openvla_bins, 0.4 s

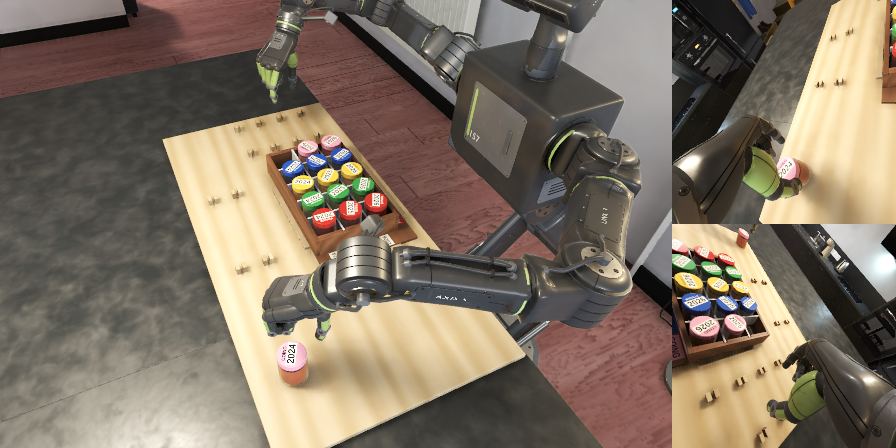R -129 -324 1198, 0 71 70, -51 60 -61, 35, tips 15 12 124, 15 81 125, 6 44 74, -10 40 66, -21 39 60. L -60 156 755, 0 71 70, 94 25 -25, 39, tips 15 -10 124, 14 -83 125, 6 -43 74, -10 -41 66, -22 -39 60. Base. Camera 759, 0 -71 -70

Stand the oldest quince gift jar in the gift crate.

128 128 128 128 128 128 93 128 128 128 128 128 128 128 128 128 128 128 128 128 128 128 122 142 115 128 128 128 103 128 128 128 128 128 128 128 128 128 128 128 128 128 128 128 128 128 128
